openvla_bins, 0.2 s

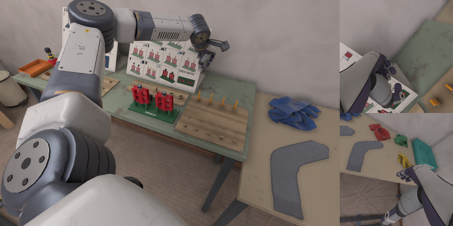R 574 303 95, 0 70 72, 74 -49 47, 96, tips 15 -12 123, 21 106 124, 4 106 125, -13 107 122, -28 104 102. L 155 -199 749, -7 65 75, -63 56 -54, 12, tips 17 -28 107, 17 -66 108, 6 -43 74, -10 -41 66, -21 -40 59. Base. Head 47 46. Camera 534, 0 -70 -72

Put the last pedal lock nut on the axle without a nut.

128 128 128 128 128 128 255 128 128 128 128 128 128 128 128 128 128 128 128 128 128 128 138 122 134 128 108 109 33 128 128 128 128 128 128 128 128 128 128 128 128 128 128 128 128 128 128 128 128
